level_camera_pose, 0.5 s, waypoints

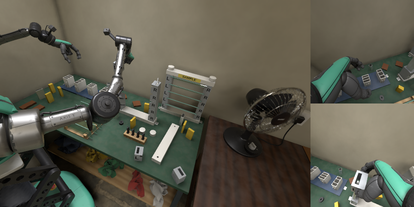R -174 370 819, -42 89 18, 39 0 92, 45, tips 14 16 124, 24 77 125, 6 77 125, -10 43 56, -22 42 51. L -477 403 904, 42 90 -15, -34 0 -94, 65, tips 15 -6 124, 24 -86 125, 6 -87 125, -10 -41 66, -22 -39 59. Base. Camera 721, 6 62 78, 99 -10 0
R456593455458589518539500592045t500500500i500500500m500500500r500500500l500500500 L381601476542590485466500406065t500500500i500500500m500500500r500500500l500500500 B500500500

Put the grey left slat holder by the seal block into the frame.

R456620455458589518539500592031t504540486i498479495m499479494l501500500 L381601476542589485466500406066i500499500m500499500l501500500
